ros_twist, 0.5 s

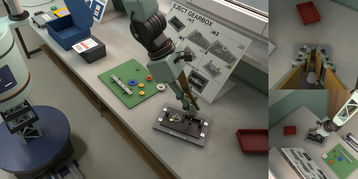R 781 499 112, 53 21 -82, 36 -93 -1, 11. Camera 1051 0 757, -53 44 -72, 64 77 0

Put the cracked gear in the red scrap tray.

twist: {linear: {x: 0.057, y: 0.040, z: 0.009}, angular: {x: 0.01, y: 0.00, z: -0.33}}
gripper: {position: 0.007}
